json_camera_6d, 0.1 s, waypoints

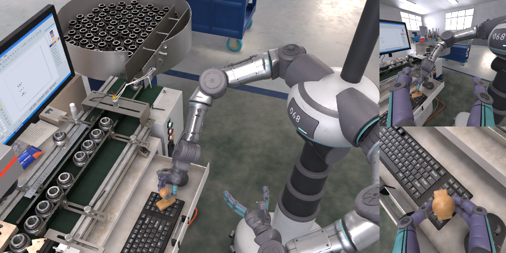R -80 213 1152, -43 80 42, -52 -60 60, 24, tips 0 -18 96, 8 17 97, -8 18 96. L 133 157 842, -24 -63 74, 97 -12 21, 83, tips 0 50 96, 8 -49 97, -8 -49 97. Camera 1743, -1 -71 -71
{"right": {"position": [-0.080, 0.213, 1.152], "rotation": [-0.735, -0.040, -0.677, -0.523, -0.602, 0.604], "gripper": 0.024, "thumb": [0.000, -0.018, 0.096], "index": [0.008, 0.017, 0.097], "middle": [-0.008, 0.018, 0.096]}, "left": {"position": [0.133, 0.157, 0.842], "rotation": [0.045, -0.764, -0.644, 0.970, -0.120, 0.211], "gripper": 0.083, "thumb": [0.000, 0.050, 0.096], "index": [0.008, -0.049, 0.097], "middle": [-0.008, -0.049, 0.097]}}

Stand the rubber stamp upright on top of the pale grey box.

{"right": {"position": [-0.080, 0.165, 1.116], "rotation": [-0.735, -0.040, -0.677, -0.523, -0.602, 0.604], "gripper": 0.010, "thumb": [0.000, -0.004, 0.091], "index": [0.008, 0.007, 0.093], "middle": [-0.008, 0.007, 0.093]}, "left": {"position": [0.133, 0.157, 0.842], "rotation": [0.045, -0.764, -0.643, 0.970, -0.120, 0.211], "gripper": 0.083, "thumb": [0.000, 0.050, 0.096], "index": [0.008, -0.049, 0.097], "middle": [-0.008, -0.049, 0.097]}}
